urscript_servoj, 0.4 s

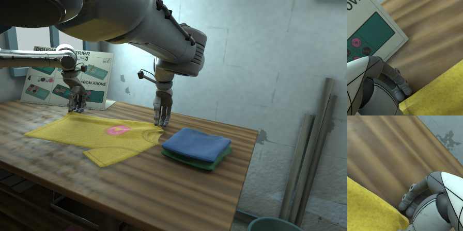R joints 77 16 -69 29 -103 69 -165, 755 -29 28, -41 -9 -91, 89 19 -42, 34, tips 14 26 134, 25 77 135, 7 75 135, -11 75 132. L joints 47 51 -47 89 58 -84 52, 677 337 28, -41 -9 -91, -89 -19 42, 34, tips 14 -26 134, 25 -76 135, 6 -75 135, -11 -71 131. Torso joints 665. Camera -35 -429 344, 88 37 -30, 41 -91 8
servoj([1.3424, 0.2837, -1.2082, 0.5081, -1.7907, 1.1975, -2.8737]) # right
rq_move(171) # right
set_thumb([0.014, 0.026, 0.134]) # right
set_index([0.025, 0.077, 0.135]) # right
set_middle([0.007, 0.075, 0.135]) # right
set_ring([-0.011, 0.075, 0.132]) # right
servoj([0.8182, 0.8942, -0.8221, 1.5579, 1.0128, -1.4591, 0.9074]) # left
rq_move(172) # left
set_thumb([0.014, -0.026, 0.134]) # left
set_index([0.025, -0.076, 0.135]) # left
set_middle([0.006, -0.075, 0.135]) # left
set_ring([-0.011, -0.071, 0.131]) # left
set_torso([0.665])

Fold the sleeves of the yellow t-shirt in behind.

servoj([1.3467, 0.2840, -1.2073, 0.5071, -1.7891, 1.2012, -2.8750]) # right
rq_move(176) # right
set_thumb([0.015, 0.027, 0.134]) # right
set_index([0.025, 0.075, 0.135]) # right
set_ring([-0.011, 0.076, 0.131]) # right
servoj([0.8227, 0.8949, -0.8204, 1.5559, 1.0166, -1.4633, 0.9049]) # left
rq_move(175) # left
set_thumb([0.014, -0.027, 0.134]) # left
set_index([0.025, -0.075, 0.136]) # left
set_middle([0.007, -0.075, 0.136]) # left
set_ring([-0.011, -0.076, 0.131]) # left
